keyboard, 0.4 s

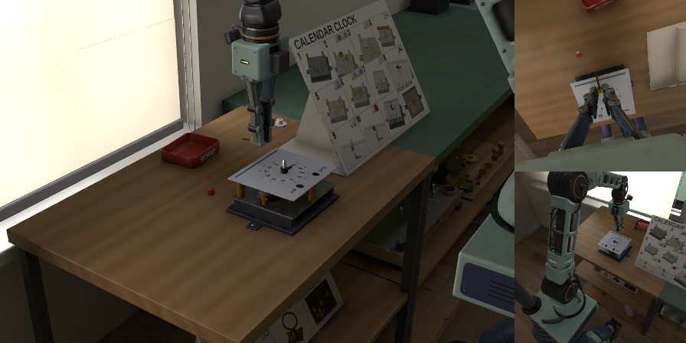R 5 534 1174, 0 100 0, 58 -1 82, 13. Base. Camera 671, 0 46 89, 100 0 0

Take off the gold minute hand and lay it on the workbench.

> a61 f32 w44 x13
